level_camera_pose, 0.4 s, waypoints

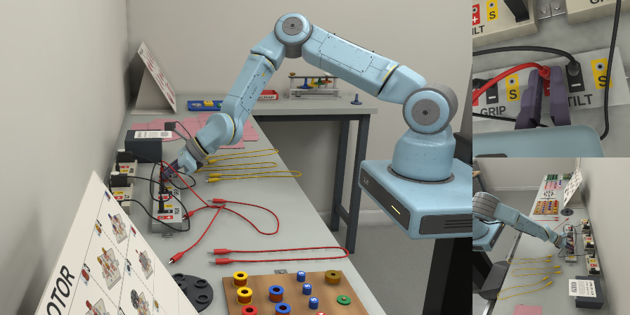R -177 463 1196, -79 60 -10, -13 0 99, 10. Base. Camera 511, 1 33 94, 100 -2 0
R456616549421560490487500599010 B500500500

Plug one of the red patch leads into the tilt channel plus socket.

R456616549421561489487500599025
